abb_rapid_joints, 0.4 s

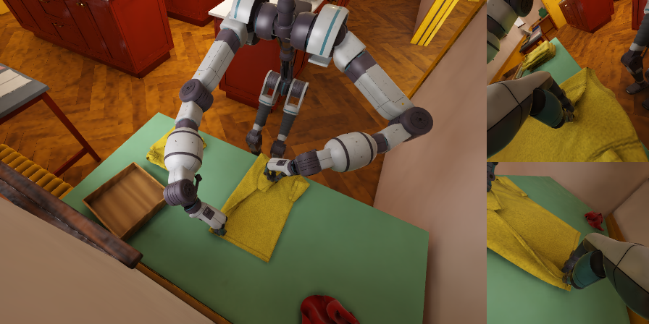R joints 91 3 -67 37 95 -67 -67, 881 113 34, 1 1 -100, 0 100 1, 0, tips 21 49 154, 31 66 155, 6 66 154. L joints 68 65 -63 113 97 -59 -55, 544 228 38, 1 0 -100, 1 100 0, 0, tips 19 -50 152, 30 -65 155, 6 -64 154. Torso joints 487. Base. Camera 1131 350 974, -51 -26 -82, -48 88 2
T_ROB_R: MoveAbsJ [90.6,3.1,-67.3,37.3,94.6,-67.1,-67.4], vmax, fine, tool0;
T_ROB_R: g_MoveTo 0.0;
T_ROB_R: Set_thumb [20.7,48.8,153.6];
T_ROB_R: Set_index [30.5,66.5,155.5];
T_ROB_R: Set_middle [5.9,66.2,153.9];
T_ROB_L: MoveAbsJ [67.6,64.8,-63.4,113.3,97.4,-59.2,-54.9], vmax, fine, tool0;
T_ROB_L: g_MoveTo 0.0;
T_ROB_L: Set_thumb [19.2,-50.2,152.4];
T_ROB_L: Set_index [30.5,-65.3,155.4];
T_ROB_L: Set_middle [5.7,-64.1,153.9];
Set_torso [486.7];
Set_base [0.0,0.0,0.0];

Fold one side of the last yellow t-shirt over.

T_ROB_R: MoveAbsJ [90.6,2.7,-67.2,36.9,94.5,-67.0,-67.4], vmax, fine, tool0;
T_ROB_R: g_MoveTo 31.4;
T_ROB_R: Set_thumb [21.3,32.3,153.3];
T_ROB_R: Set_index [29.8,83.3,154.4];
T_ROB_R: Set_middle [5.9,82.7,154.3];
T_ROB_L: MoveAbsJ [67.4,65.4,-63.2,113.2,97.9,-59.3,-55.6], vmax, fine, tool0;
T_ROB_L: g_MoveTo 33.3;
T_ROB_L: Set_thumb [21.7,-30.5,153.0];
T_ROB_L: Set_index [30.0,-84.5,154.5];
T_ROB_L: Set_middle [5.7,-84.4,154.3];
Set_base [-0.1,0.0,0.0];
